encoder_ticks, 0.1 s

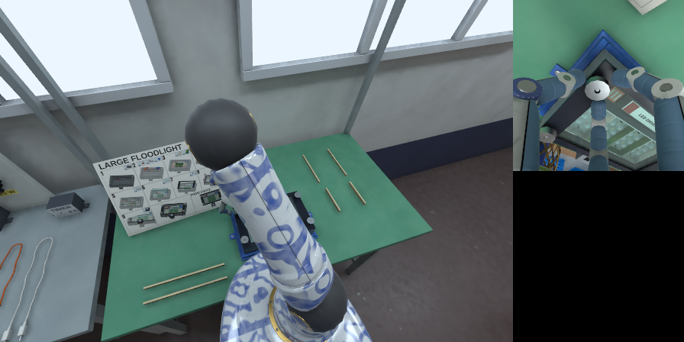R joints -34 33 -25 124 31 27 64, 427 81 886, 1 0 -100, 19 -98 0, 32, tips 0 -24 146, 21 12 146, -21 12 146. Torso joints 585. Base. Camera 14 128 1604, 61 -19 -77, -29 -96 0
1656,2428,1759,3464,2397,2359,2780,32,0,-24,146,21,12,146,-21,12,146,585,0,0,2048

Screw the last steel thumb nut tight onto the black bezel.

1726,2415,1838,3463,2301,2342,2539,33,0,-24,146,21,12,146,-21,12,146,585,0,0,2048
